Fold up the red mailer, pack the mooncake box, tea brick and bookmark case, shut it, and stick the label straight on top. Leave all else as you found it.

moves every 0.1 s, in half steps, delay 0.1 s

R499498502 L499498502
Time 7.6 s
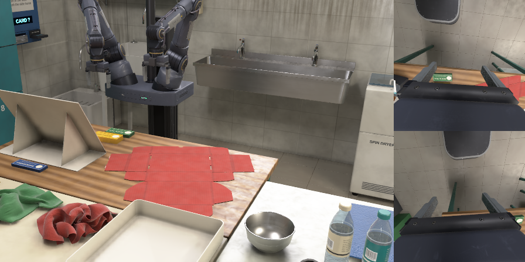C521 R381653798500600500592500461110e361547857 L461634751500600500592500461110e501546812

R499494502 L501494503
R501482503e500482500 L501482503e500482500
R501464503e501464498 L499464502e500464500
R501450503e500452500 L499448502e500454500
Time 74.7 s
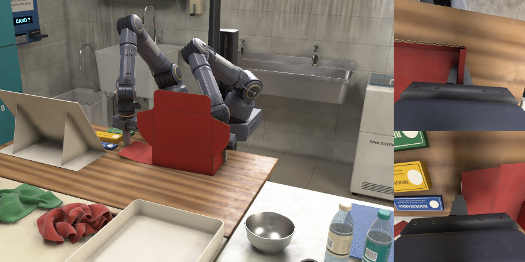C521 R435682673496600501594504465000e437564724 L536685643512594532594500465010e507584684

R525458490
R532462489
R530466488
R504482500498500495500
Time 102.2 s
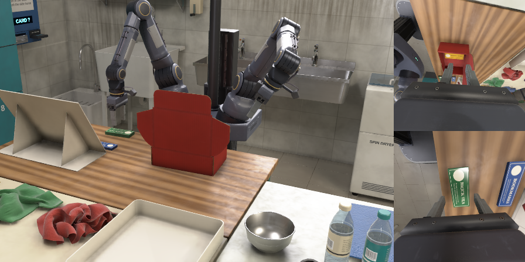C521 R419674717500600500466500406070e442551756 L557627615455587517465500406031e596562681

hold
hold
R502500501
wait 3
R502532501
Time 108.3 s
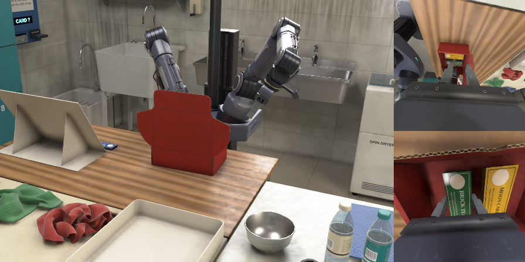C521 R493686646500600500594500465055e468575699 L557627615455587517465500406031e596562681

R499498502
hold
hold
hold
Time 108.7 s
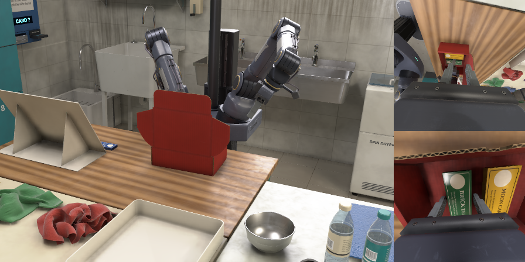C521 R493687646500600500594500465065e468575699 L557627615455587517465500406031e596562681

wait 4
R499498504
hold
hold
hold
R499454502
R499408502
R497386503
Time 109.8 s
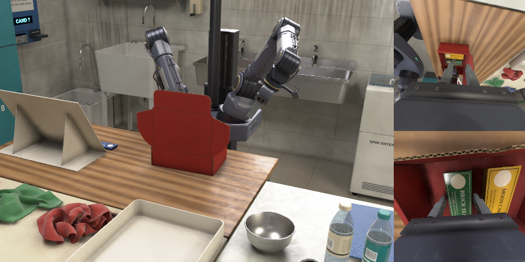C521 R493680646500600500594500465065e467570703 L557627614455587517465500406031e596562681

R486396508
R458426520500506500500
R424460535500510500500
R403486546503512499500
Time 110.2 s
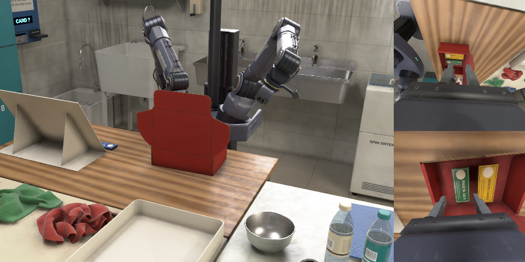C521 R487662649500600499593500463065e461562713 L558627615455587517465500406031e596562681

R398496546503512499497
R399498545500512500500e447486544
R398498546500512500500
R398498548500514500500
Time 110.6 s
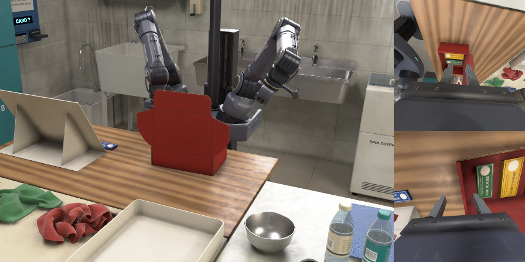C521 R466661658500600500589500455062e450558723 L557627615455587517465500406031e596562681

R401500545500514500500
R401500545499520502500
R407500541500528500500
R418498535502536501500
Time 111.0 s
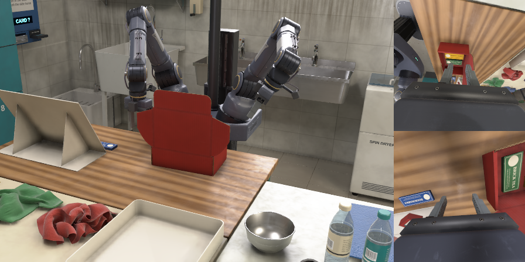C521 R445661667500600499583500444062e443557732 L557627615455587517465500406031e596562681

R433498528502538501500
R449498521499538502500
R452498520499538502500
R459500518500536500500
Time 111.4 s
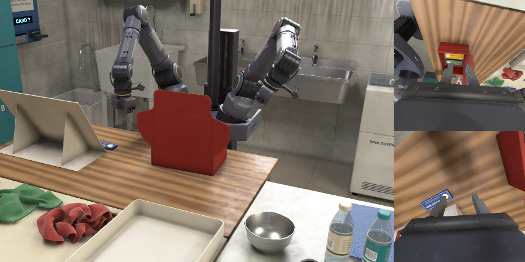C521 R432661672500600500564500423062e441556735 L557627615455587517465500406031e596562681

R461500517500538500500
R465500514500538500500
R467498513500538500500
R468498511500538500500
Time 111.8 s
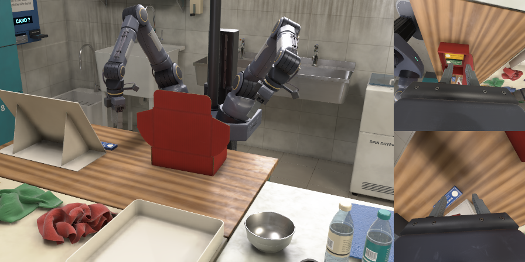C521 R424661675500600500541500409062e440556736 L557627615455587517465500406031e596562681

R470498512500538500500
R472500513500538500500
R472500513499538502500
R470500510499538502500
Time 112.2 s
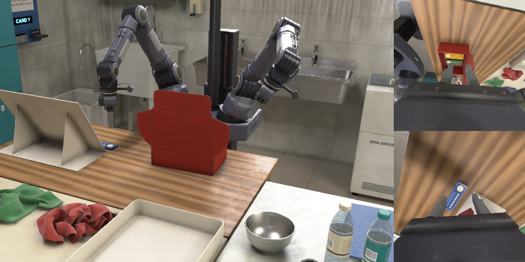C521 R417661677500600500514500401062e440556736 L557627615455587517465500406031e596562681

R470500510500538500500
R472502511500538500500
R472504511500536500500
R472510511500536500500
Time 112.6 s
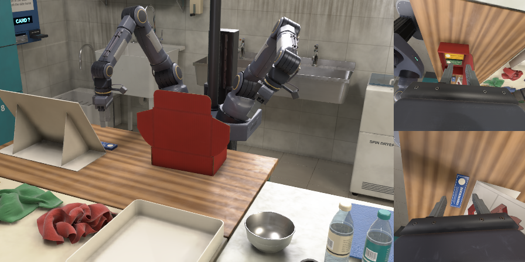C521 R411662679500600500486500401062e440557736 L557627615455587517465500406031e596562681

R472520513500536500500
R479548509500528500500
R484570507500520500500
R494554504500510500500
